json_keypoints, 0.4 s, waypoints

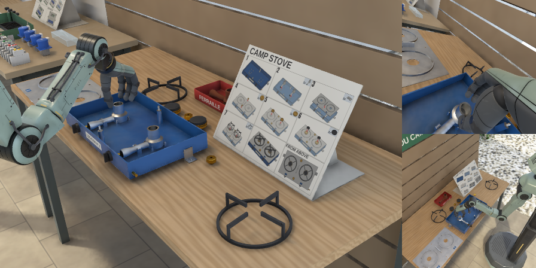R 574 250 912, -3 14 -99, 91 41 3, 44, tips 20 24 148, 28 88 150, 5 87 149, -16 86 145. Base. Camera -80 -1112 1558, 51 71 -47, 79 -61 -6
{"arm": {"points": [577.2, 232.8, 1030.7, 544.7, 236.4, 910.8, 603.3, 262.7, 913.0], "thumb": [19.8, 24.1, 147.9], "index": [27.8, 88.1, 149.6], "middle": [5.2, 86.9, 149.3], "ring": [-16.4, 85.9, 145.3]}, "base": [0.0, 0.0, 0.000]}

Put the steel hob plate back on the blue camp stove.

{"arm": {"points": [571.1, 311.9, 1047.8, 548.6, 308.3, 927.1, 591.4, 337.2, 929.4], "thumb": [19.8, 31.0, 148.6], "index": [27.2, 80.8, 150.3], "middle": [5.2, 80.8, 149.8], "ring": [-16.4, 80.0, 145.4]}, "base": [-0.2, 0.0, 0.000]}
